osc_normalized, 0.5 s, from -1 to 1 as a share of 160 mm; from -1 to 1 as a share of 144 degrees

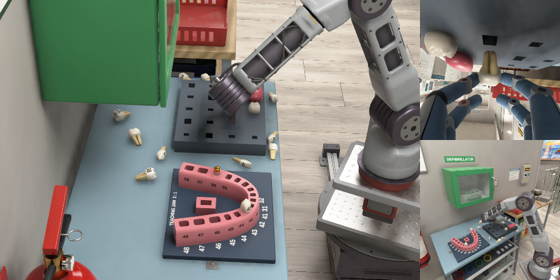R 456 -431 101, -83 -32 -46, 40 -91 -10, 28, tips 19 -21 146, 18 22 146, -18 17 146, -18 -21 145. Base. Camera 1925 143 1100, -73 -32 -60, -41 91 3

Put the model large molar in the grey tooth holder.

[0.034, -0.166, -0.164, 0.084, -0.038, 0.047, 0.80, 0.000, 0.000, 0.000, 0.000, 0.000, 0.000, 0.000, 0.000, 0.000, 0.000, 0.000, 0.000, 0.000, 0.000, 0.000]
